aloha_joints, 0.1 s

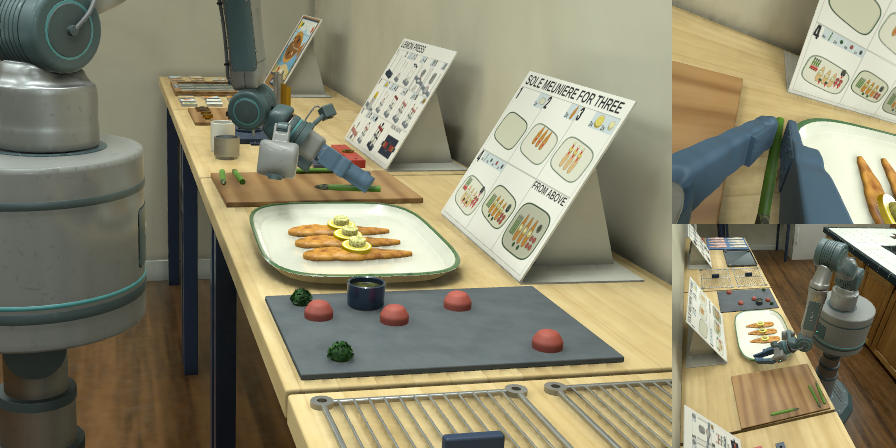R joints -36 53 117 -114 54 -21, 592 176 55, 78 -35 -52, -32 -93 15, 10. Torso joints 261. Base. Camera 9 -1530 430, 29 93 -25, 96 -29 3
[-0.621, 0.927, 2.042, -1.994, 0.943, -0.364, 0.11, 0.261, 0.000, 0.000, 0.000]

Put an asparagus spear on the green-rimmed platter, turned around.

[-0.670, 0.961, 1.892, -1.551, 1.000, -0.521, 0.08, 0.261, 0.000, 0.000, 0.000]
